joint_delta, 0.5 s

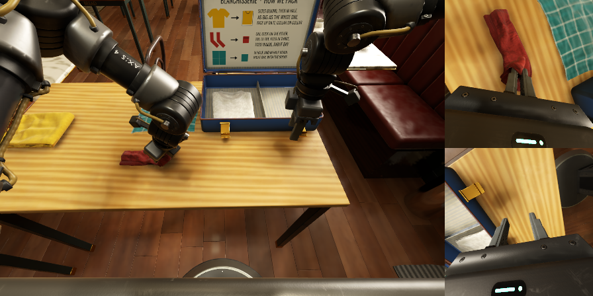R joints 122 26 -119 112 -66 22 93, 491 -198 172, 0 0 -100, -99 16 1, 43. L joints 112 3 -131 118 -72 -9 76, 496 198 63, 32 37 -87, 82 -57 6, 8. Torso joints 649. Base. Head 0 52. Camera 125 0 558, 61 0 -79, 0 -100 0

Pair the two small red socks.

R500499500500500500501500 L484463508502489509522496 B500500500
